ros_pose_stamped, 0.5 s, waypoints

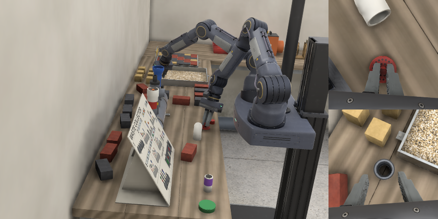R 587 -645 84, 25 -43 -87, -87 -50 0, 50. L 304 -94 31, 21 27 -94, 79 -61 0, 10. Base. Camera 415 1753 859, 5 -92 -38, -100 -7 5
right_pose: {position: {x: 0.5869, y: -0.6449, z: 0.0844}, orientation: {x: 0.837, y: -0.483, z: 0.224, w: 0.128}}
right_gripper: {position: 0.0503}
left_pose: {position: {x: 0.3040, y: -0.0941, z: 0.0313}, orientation: {x: -0.883, y: -0.435, z: -0.157, w: 0.076}}
left_gripper: {position: 0.0104}
base: {forward: 0.0000, left: 0.0000, turn_left: 0.000}

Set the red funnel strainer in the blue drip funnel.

right_pose: {position: {x: 0.5869, y: -0.6448, z: 0.0855}, orientation: {x: 0.837, y: -0.483, z: 0.224, w: 0.128}}
left_pose: {position: {x: 0.3444, y: -0.1239, z: 0.1877}, orientation: {x: -0.936, y: -0.305, z: -0.167, w: 0.053}}
left_gripper: {position: 0.0000}
base: {forward: -0.0001, left: 0.0001, turn_left: 0.000}
